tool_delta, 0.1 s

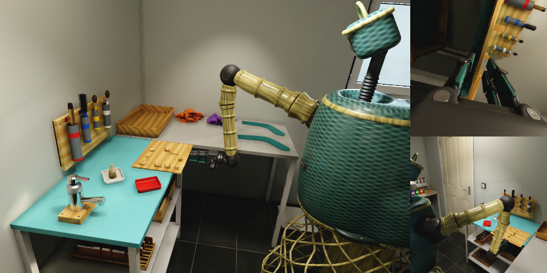R -22 727 1345, -99 4 13, -3 -100 1, 28. Base. Camera 731, 3 40 91, 100 -7 0

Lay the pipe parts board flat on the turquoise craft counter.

R516508503520501500486 B500500500
